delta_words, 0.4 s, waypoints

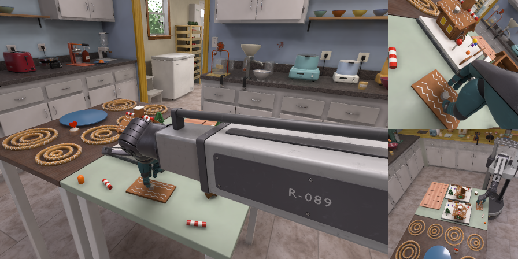R -131 423 561, 0 100 0, 9 0 100, 33, tips 15 24 122, 24 72 123, 7 72 123, -8 32 78, -19 32 71. Base. Camera 452, 1 41 91, 100 -1 0

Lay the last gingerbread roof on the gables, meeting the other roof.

R down 7 away 1 close 2t500501500i499498500m500499500r500500499l500500500 B500500500
